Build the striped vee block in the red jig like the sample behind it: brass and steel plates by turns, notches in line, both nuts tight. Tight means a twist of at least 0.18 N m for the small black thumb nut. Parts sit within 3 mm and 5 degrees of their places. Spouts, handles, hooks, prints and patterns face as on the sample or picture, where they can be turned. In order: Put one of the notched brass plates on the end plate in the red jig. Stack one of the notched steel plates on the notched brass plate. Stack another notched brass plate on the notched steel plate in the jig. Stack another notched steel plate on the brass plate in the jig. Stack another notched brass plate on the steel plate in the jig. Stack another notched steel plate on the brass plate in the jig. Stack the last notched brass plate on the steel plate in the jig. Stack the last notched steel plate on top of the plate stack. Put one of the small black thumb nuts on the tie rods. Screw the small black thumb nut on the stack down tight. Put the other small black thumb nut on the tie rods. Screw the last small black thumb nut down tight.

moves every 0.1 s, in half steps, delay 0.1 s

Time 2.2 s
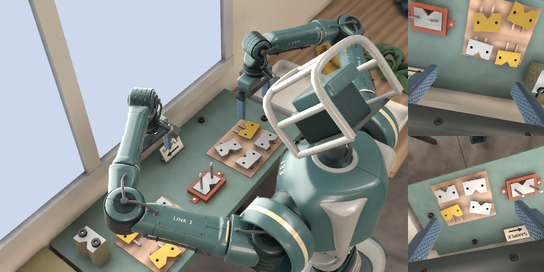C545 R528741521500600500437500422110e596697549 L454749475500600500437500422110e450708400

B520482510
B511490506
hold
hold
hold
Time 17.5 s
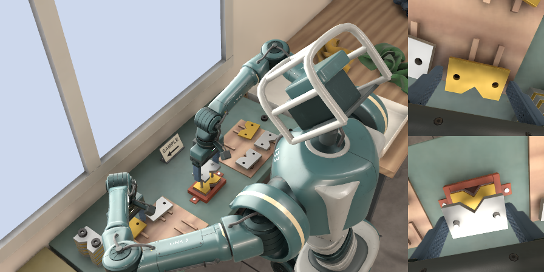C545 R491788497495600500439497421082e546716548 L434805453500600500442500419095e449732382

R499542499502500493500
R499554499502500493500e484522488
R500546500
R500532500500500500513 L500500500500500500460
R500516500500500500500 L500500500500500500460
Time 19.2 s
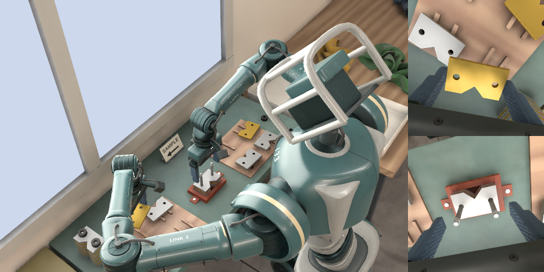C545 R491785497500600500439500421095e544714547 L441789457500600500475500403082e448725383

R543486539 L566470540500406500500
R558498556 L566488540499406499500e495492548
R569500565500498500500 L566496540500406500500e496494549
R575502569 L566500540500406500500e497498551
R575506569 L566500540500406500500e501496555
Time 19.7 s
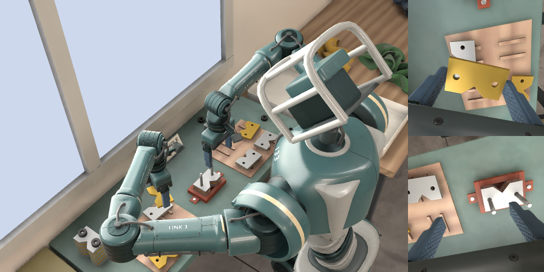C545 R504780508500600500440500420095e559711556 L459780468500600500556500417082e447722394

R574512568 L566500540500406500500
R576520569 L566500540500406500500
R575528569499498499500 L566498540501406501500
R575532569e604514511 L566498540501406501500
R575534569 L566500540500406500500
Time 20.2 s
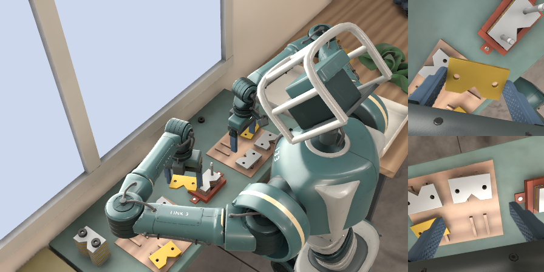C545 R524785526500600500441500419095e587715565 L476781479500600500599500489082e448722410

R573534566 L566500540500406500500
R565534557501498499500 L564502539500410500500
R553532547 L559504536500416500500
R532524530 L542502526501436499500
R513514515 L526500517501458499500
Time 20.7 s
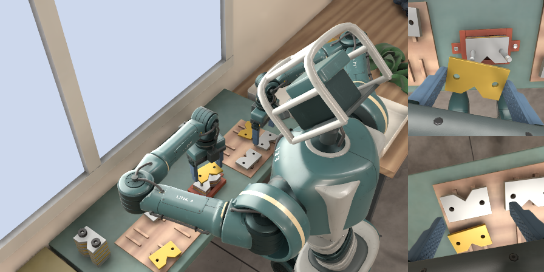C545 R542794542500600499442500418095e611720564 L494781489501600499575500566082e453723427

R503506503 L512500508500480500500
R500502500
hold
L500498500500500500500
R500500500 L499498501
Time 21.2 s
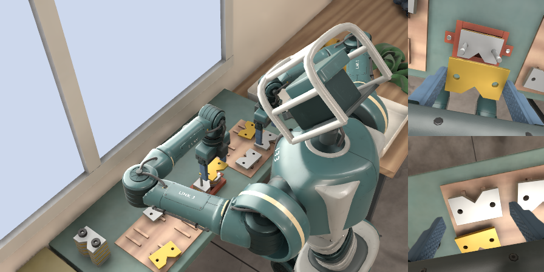C545 R544796544500600500442500419095e613721564 L497781492501600499561500579082e454724430

R500504500 L496500504501500499500
R500510500 L488500508502500496500
R500518500 L479502516500498492500
R500526500 L473504521501498489500
R500530500 L478506517502500490500
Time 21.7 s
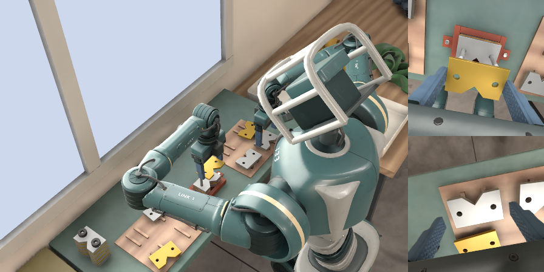C545 R544798544501600500442500419095e613721564 L494782494505600500560497580082e454724430

R500528500 L484506512
R500522500 L491508505500500497500
R500514500 L499510501
L500514500
L499514499
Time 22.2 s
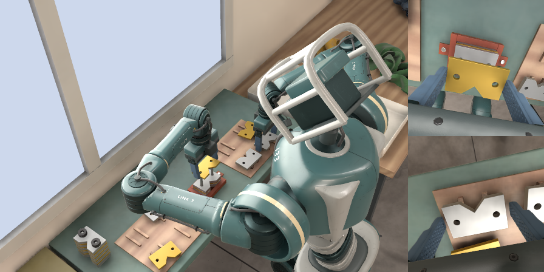C545 R544804544501600500442500419095e611723564 L491784496509600501560494580082e454727429

R500500500 L499514499
L500512500
L500510500
L500506500
hold
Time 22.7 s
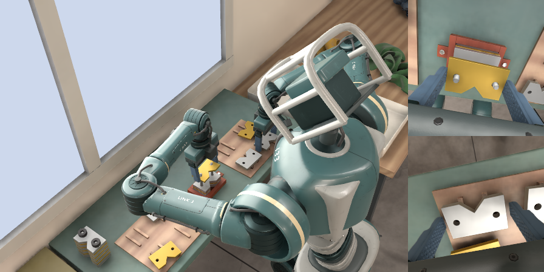C545 R544804544500600500442500419095e611723564 L491788496509600500560494580082e454729428

hold
hold
L500508500500500506500
L500520500500500508500
L500534500498500510500
L503542500498500510500
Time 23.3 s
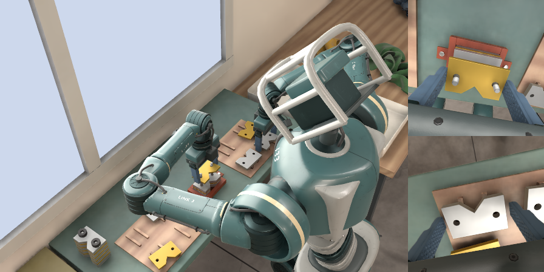C545 R544804544500600500442500419095e611723564 L491790496506600500560496580082e454729429

L503538500
L500526500
L500512500
hold
L500500500
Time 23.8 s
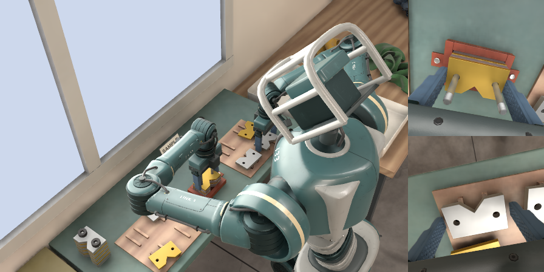C545 R544804544500600500442500419095e611723564 L491799496502600499561499579082e455733431

R500500500500500500460 L500500500500500500513
R500500500500500500460
R500500500500500500460
R500500500500500500460
R500500500500500500490
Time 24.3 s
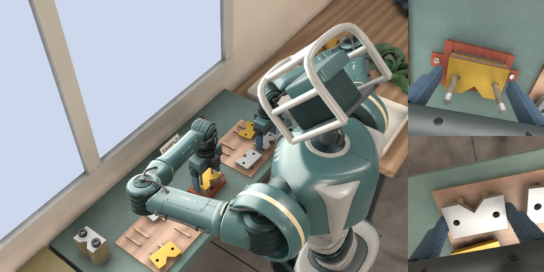C545 R544804544500600500442500419082e611723564 L491799496502600500561499579095e455733431

R500500500500500500490
R500498500500500500490 L500498500
R496484496 L500486500
R489466491 L500466500
R471438480e477474504 L500440497e495462497
R456414469e463464506 L500424497500502500500
R447408462500502500500e446464506 L496432493500504500500
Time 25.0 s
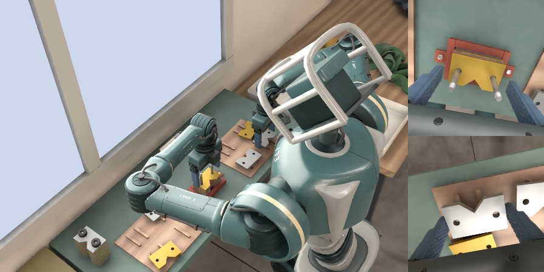C545 R541798542500600500442500419082e609721564 L491792496502600500561499580095e455729431

R443420457e436464504 L492452483500506500500
R442446456e428470500 L482474459500506500500
R440470454e422478497 L470490436500506500500
R440488454e418488493 L460500420500506500500
R440496457e420490489 L458502414499506501500
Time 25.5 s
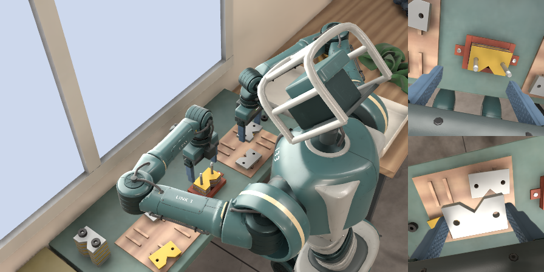C545 R526781531501600500441500419082e591713565 L488780488502600500564499577095e451722422

R440500457500502500500 L458504411499506501500
R442498456 L460506410500506500500
R442498456 L458514408500506500500
R442496456 L457524410500506500500
R442496456 L457530410499506501500
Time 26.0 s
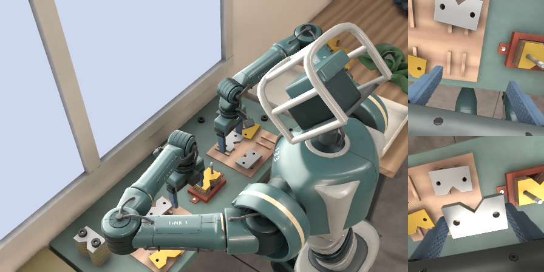C545 R510781520501600500440501420082e570711561 L476782464501600500568499573095e447723395

R442498456 L458534411499508501500
R440498457500502503500 L460536410500508500500
R441498459 L458536411500506500500
R444498459e445496463 L463534423500506500500
R448498460500500500500 L471530437
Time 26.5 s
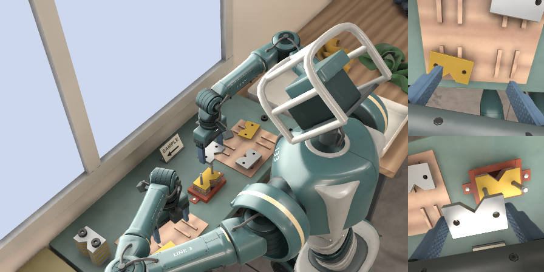C545 R494781508500600500440500420082e553712552 L465791440501600500573499568095e454727367

R461498471 L482522462499504501500
R476498482 L492514483
R489498494
L500502500500500500500
hold
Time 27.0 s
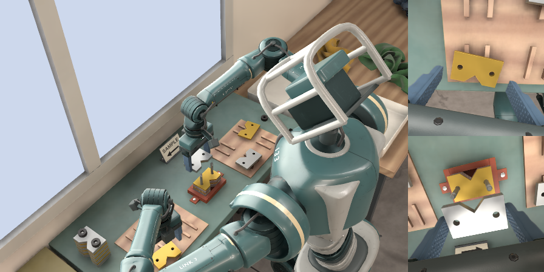C545 R485781501501600500439500420082e544712546 L461796431500600500575500566095e458727357

hold
R503498497 L500504500
R509500495500502503500 L500510500
R515500489 L500518500
R521500487498500504500 L500526500e497500503
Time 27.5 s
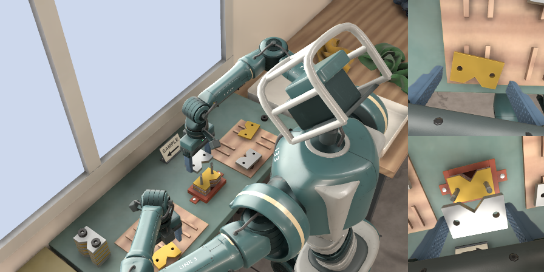C545 R486781501499600500439499421082e544712546 L461798431500600500575500566095e458728358

R521502484500500506500 L501530499
R521502484500500506500 L500528500
R516502488 L500522500
R510502493499500501500 L500514500
R506506497 L500506500
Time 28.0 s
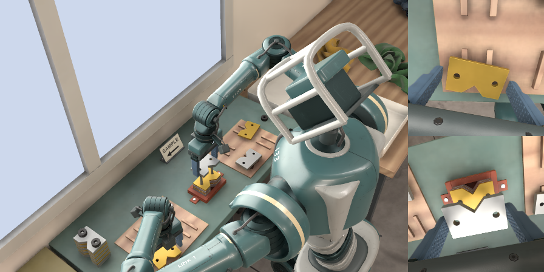C545 R491782497496600499439497421082e546712548 L461804431500600500575500566095e458729359

R503510500
R503512500
R501514499501500501500
R501514499
R503512500
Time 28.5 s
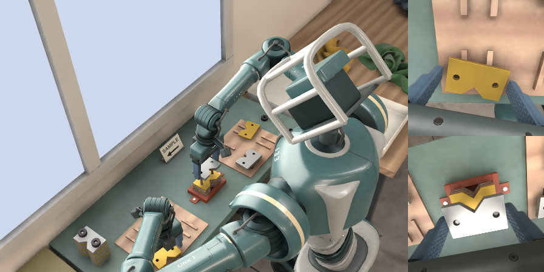C545 R491786497495600499439496421082e546714548 L461805431500600500575500566095e458729359

R503508500
R503506500
hold
hold
hold
R501506499500500494500
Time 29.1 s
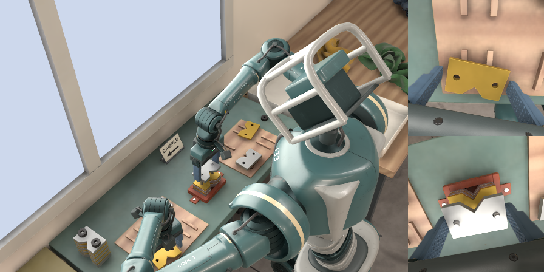C545 R491788497494600499439496421082e546715548 L461805431500600500575500566095e458729359

R500516500500500492500
R500528500500500492500
R500534500500500494500
R499530499
R499520499
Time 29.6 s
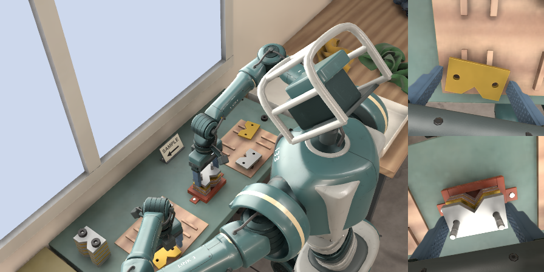C545 R491795497500600500439500421082e544718547 L461805431500600500575500566095e458729359

R500508500
hold
hold
R500502500500500500512 L500500500500500500460
L500500500500500500460
L500500500500500500460
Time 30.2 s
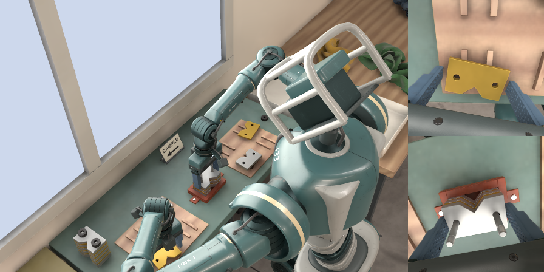C545 R491797497500600500439500421087e543720546 L461805431500600500575500566089e458729359

L500500500500500500460
L500500500500500500490
L500500500500500500490
R500490500 L504492504500500500490
R500476500 L509478513500498500500
R500454500 L517452531
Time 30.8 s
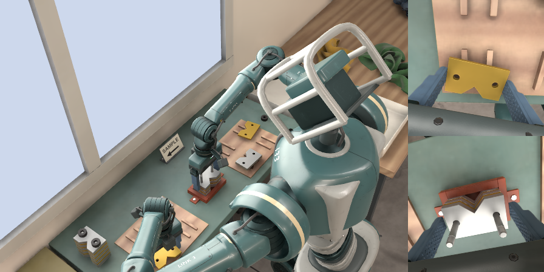C545 R491796497500600500439500421094e543720546 L461804431500600500575500566082e457729359

R500434500 L527426548500496500500
R507432505500502500500e511458503 L536412559500494500500
R519452512 L539414564500494500500
R538474528500502500500 L540432566500494500500e470474578
R557492543500504500500 L540458566500494500500e476482581
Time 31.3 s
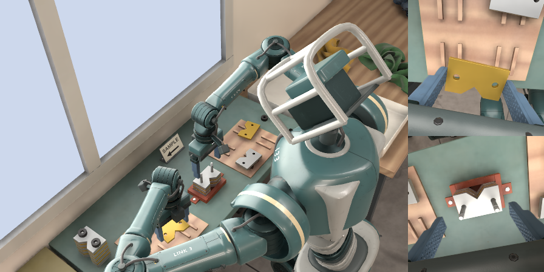C545 R493782498500600500438500421094e546711548 L469786444500600500572500569082e452725371

R573504555 L540480566500494500500e481490584
R580516560500504500500 L542494567501494499500e487498587
R582528561 L540498569501494499500e492496587
R583542560500504497500 L539500567500494500500
R576548555500504497500 L537498566500494500500
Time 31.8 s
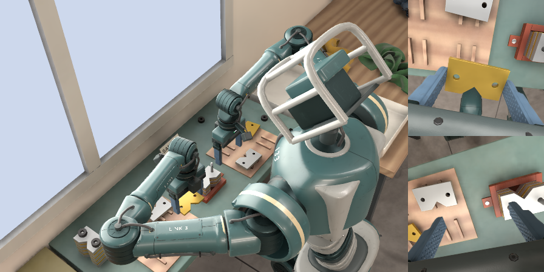C545 R512784512500600500436500423094e567712560 L479781462501600500568499573082e447722394

R565548549500504500500 L540498566500494500500
R548540535 L540500566501494499500
R526528517501502499500 L540500566501494499500
R508516506 L539500564500494500500
L536502561501494501500
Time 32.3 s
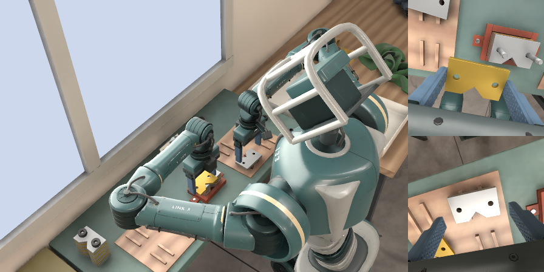C545 R527795522500600500434500425094e584718565 L490781480501600500564499577082e449723416

L531504553501494501500
L522502537
L512500519
L504498507501500499500
L501498501
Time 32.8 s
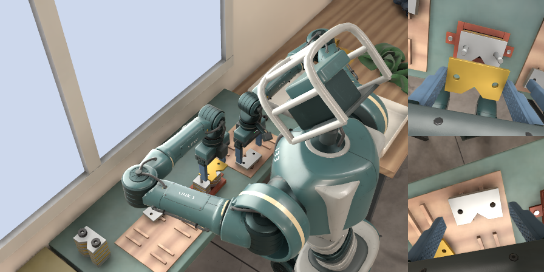C545 R527796522501600500434501425094e584718565 L497781492500600500561500579082e454723430

hold
hold
R500504500 L494500503499500499500
R500510500 L487502509499500496500
R500520500 L479504516500498492500
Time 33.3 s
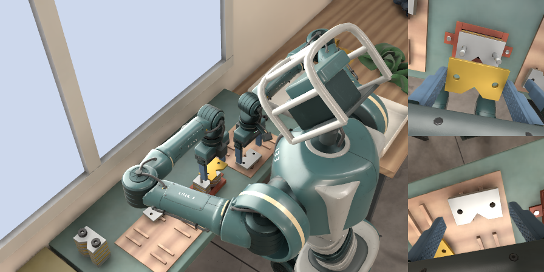C545 R527796522501600500434501425094e584718565 L496782492502600500561499579082e454724430

R500526500e496504501 L475504520502498490500
R500530500499500501500 L478504517503500492500
R500528500 L484506512503500495500
R501522499 L493508507
R500514500 L497510503
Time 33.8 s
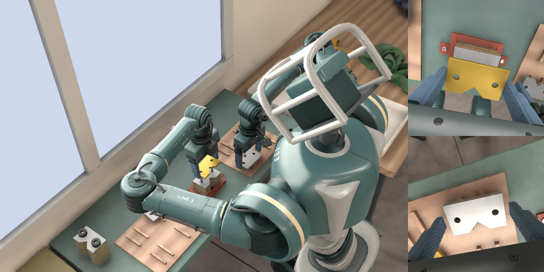C545 R527803522500600500434500425094e583721565 L491783496509600502560494580082e453726428

L500514500
L499514499
L499514499499500499500
L499514499
L499510499
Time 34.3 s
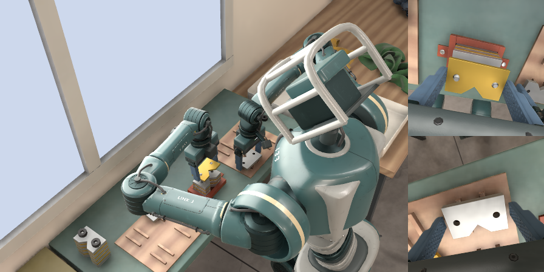C545 R527804522500600500434500425094e582722565 L491787496509600501560494580082e453728428

L500506500
hold
hold
hold
L500510500500500506500
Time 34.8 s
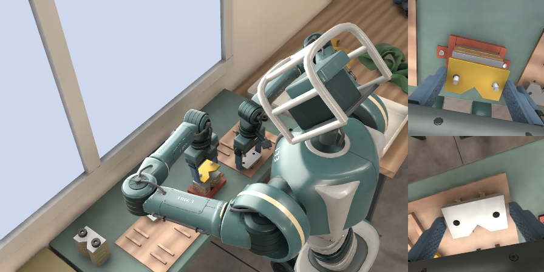C545 R527804522500600500434500425094e582722565 L491789496509600501560494580082e454729428

L500522500500500508500
L500528500498500510500
R500500500500500500460 L503526500498500510513
R500500500500500500460 L503516500
R500500500500500500460 L501506499
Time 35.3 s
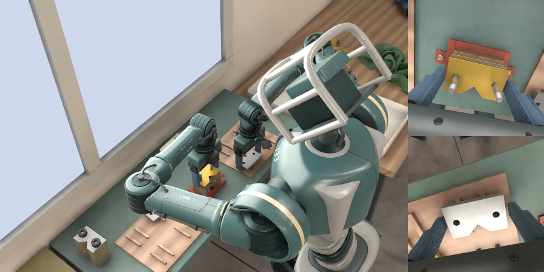C545 R527804522500600500434500425087e582722565 L491794496501600500560499580091e455730431

R500500500500500500460
R500498500500500500490 L500498500
R499486499500502500490 L500486500
R496466496500506500490 L500468500
R488438487500522500500 L499446499
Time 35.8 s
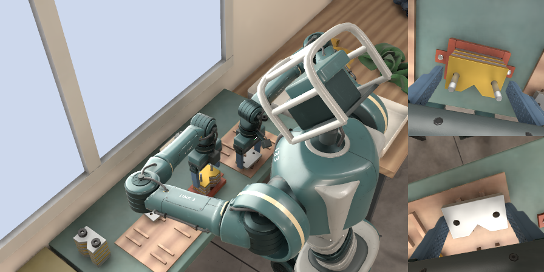C545 R527803522500600500433500426082e583721565 L491793496501600500560499580095e455730431

R480414478500544500500 L497434497501502501500
R473410470500572500500e472454490 L482448486
R468420467500594500500 L463472477500504500500
R465448464499604499500 L440490463500504500500
R465474464499606499500 L425500452500506500500
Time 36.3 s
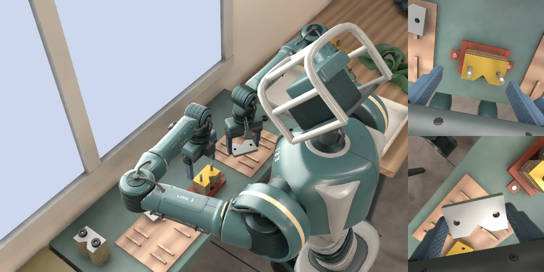C545 R520782516500600500403500477082e578712563 L486781493501600500562499578095e453724427

R465490464500608500500e447486480 L417512446500506500500e479498422
R465496464501608501500e449486479 L415526447500506500500
R465498464500608500500e450490477 L415538447500506500500
R465498464500608500500e452490476 L418548447500506500500
R465498464500608500500 L428548452
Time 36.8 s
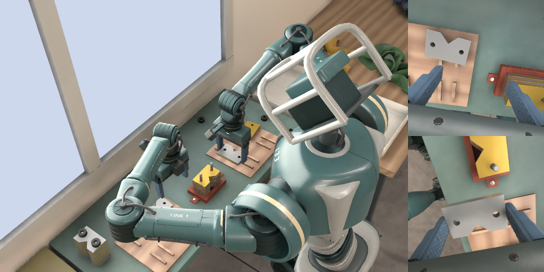C545 R511781506501600500427501569082e564709558 L463787479501600501566499575095e448725407

R465498464500608500500 L441546461500504503500
R465498464500608500500 L463534477
R466498466501606501500 L484522491500502500500
R468498464501602501500
R471498467500596500500e464484468 L500502500
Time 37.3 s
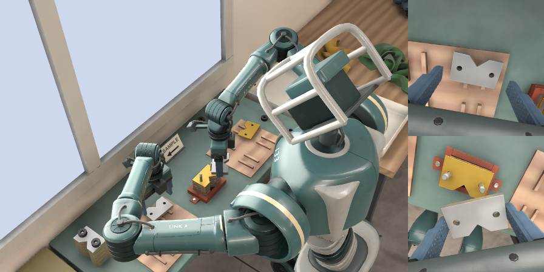C545 R502781497501600500517500599082e552707551 L452796472501600501568499573095e447729397

R476498476500574500500e472488474 L500500500
R485498486500548500500
R495498494500522500500
hold
hold
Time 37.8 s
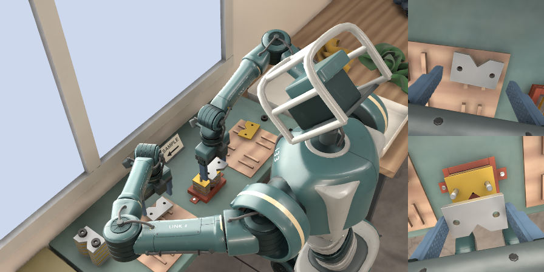C545 R497781492501600500561499579082e545705545 L452796472501600501568499573095e447729397

R500498500500500500500
hold
R496500504
R488500508497500500500
R479502516494500500500
R473502521493500498500
R476504519494500500500
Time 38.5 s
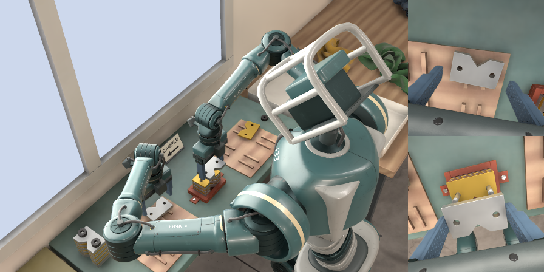C545 R495781494501600498561501579082e545707546 L452796472501600501568499573095e447729397

R484504512496500501500
R493506507
R499510501
R500512500
R501514501
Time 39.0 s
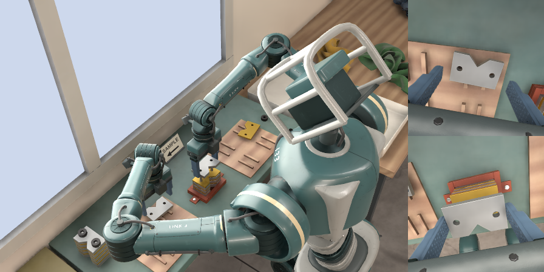C545 R491784497501600495561504579082e546710547 L452796472500600501568499573095e447729397

R501514501
R501512501
R501508501
R500504503
R500502500
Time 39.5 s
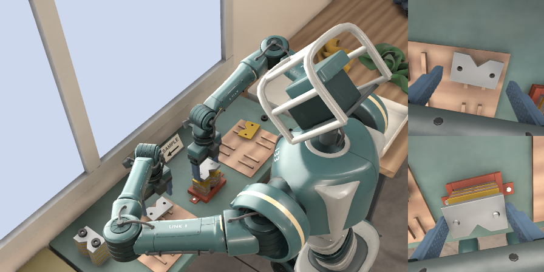C545 R491787497501600495561504579082e545712547 L452796472501600501568499573095e447729397

hold
R500498500
hold
R500498500
R500506500503500500500
R500516500506500500500
